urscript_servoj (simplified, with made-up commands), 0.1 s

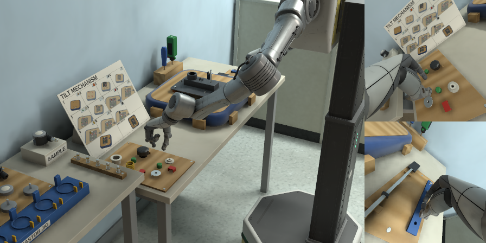R joints -6 54 -35 101 11 -36 51, 474 -435 18, 1 0 -100, 100 0 1, 0, tips 18 41 122, 19 61 123, 6 47 78, -11 44 69. L joints -12 77 -31 102 28 -21 51, 447 573 100, 0 0 -100, -100 -1 0, 15, tips 15 -29 134, 16 -72 135, 7 -47 80, -11 -43 71. Torso joints 869. Base. Camera -458 1999 1116, 43 -77 -48, -87 -49 0
right: servoj([-0.1016, 0.9468, -0.6053, 1.7645, 0.1902, -0.6244, 0.8899])
right: rq_move(255)
right: set_thumb([0.018, 0.041, 0.122])
right: set_index([0.019, 0.061, 0.123])
right: set_middle([0.006, 0.047, 0.078])
right: set_ring([-0.011, 0.044, 0.069])
left: servoj([-0.2084, 1.3428, -0.5495, 1.7884, 0.4840, -0.3727, 0.8838])
left: rq_move(219)
left: set_thumb([0.015, -0.029, 0.134])
left: set_index([0.016, -0.072, 0.135])
left: set_middle([0.007, -0.047, 0.080])
left: set_ring([-0.011, -0.043, 0.071])
set_torso([0.869])
set_base([0.000, 0.000, 0.0000])

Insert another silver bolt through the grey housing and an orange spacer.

right: servoj([-0.1026, 0.9524, -0.6039, 1.7739, 0.1939, -0.6305, 0.8911])
right: set_thumb([0.019, 0.047, 0.120])
right: set_index([0.020, 0.056, 0.122])
right: set_middle([0.006, 0.047, 0.075])
right: set_ring([-0.011, 0.044, 0.066])
left: rq_move(218)
left: set_index([0.017, -0.072, 0.135])
left: set_middle([0.006, -0.047, 0.080])
left: set_ring([-0.011, -0.043, 0.072])
set_base([0.000, 0.000, -0.0004])
